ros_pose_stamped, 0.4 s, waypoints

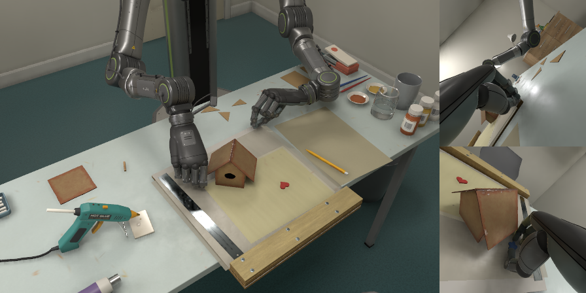R 722 -494 746, 2 -1 -100, 95 -30 2, 9, tips 21 36 128, 21 75 130, 8 51 89, -12 48 79, -26 47 71. L 640 -221 761, 2 -71 -70, 42 64 -64, 0, tips 17 -57 145, 28 -63 150, 8 -64 151, -12 -49 74, -26 -47 67. Camera 1375 -867 1557, -61 42 -68, 57 82 0
right_pose: {position: {x: 0.7221, y: -0.4937, z: 0.7465}, orientation: {x: 0.807, y: 0.590, z: 0.004, w: 0.008}}
right_gripper: {position: 0.0091}
right_thumb: {thumb_x: 0.0207, thumb_y: 0.0362, thumb_z: 0.1284}
right_index: {index_x: 0.0209, index_y: 0.0747, index_z: 0.1302}
right_middle: {middle_x: 0.0078, middle_y: 0.0514, middle_z: 0.0888}
right_ring: {ring_x: -0.0119, ring_y: 0.0478, ring_z: 0.0787}
right_little: {little_x: -0.0256, little_y: 0.0468, little_z: 0.0710}
left_pose: {position: {x: 0.6400, y: -0.2209, z: 0.7613}, orientation: {x: 0.197, y: 0.902, z: -0.373, w: 0.093}}
left_gripper: {position: 0.0000}
left_thumb: {thumb_x: 0.0173, thumb_y: -0.0573, thumb_z: 0.1445}
left_index: {index_x: 0.0283, index_y: -0.0633, index_z: 0.1498}
left_middle: {middle_x: 0.0082, middle_y: -0.0639, middle_z: 0.1509}
left_ring: {ring_x: -0.0121, ring_y: -0.0487, ring_z: 0.0741}
left_little: {little_x: -0.0257, little_y: -0.0474, little_z: 0.0672}

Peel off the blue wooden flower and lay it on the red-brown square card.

right_pose: {position: {x: 0.7223, y: -0.4939, z: 0.7457}, orientation: {x: 0.807, y: 0.590, z: 0.004, w: 0.007}}
right_gripper: {position: 0.0000}
right_thumb: {thumb_x: 0.0210, thumb_y: 0.0386, thumb_z: 0.1265}
right_index: {index_x: 0.0219, index_y: 0.0694, index_z: 0.1284}
right_middle: {middle_x: 0.0078, middle_y: 0.0504, middle_z: 0.0848}
right_ring: {ring_x: -0.0119, ring_y: 0.0478, ring_z: 0.0747}
right_little: {little_x: -0.0246, little_y: 0.0468, little_z: 0.0685}
left_pose: {position: {x: 0.6398, y: -0.2211, z: 0.7566}, orientation: {x: 0.196, y: 0.903, z: -0.371, w: 0.092}}
left_gripper: {position: 0.0004}
left_thumb: {thumb_x: 0.0183, thumb_y: -0.0550, thumb_z: 0.1457}
left_index: {index_x: 0.0274, index_y: -0.0580, index_z: 0.1482}
left_middle: {middle_x: 0.0076, middle_y: -0.0560, middle_z: 0.1480}
left_ring: {ring_x: -0.0122, ring_y: -0.0487, ring_z: 0.0741}
left_little: {little_x: -0.0245, little_y: -0.0470, little_z: 0.0667}
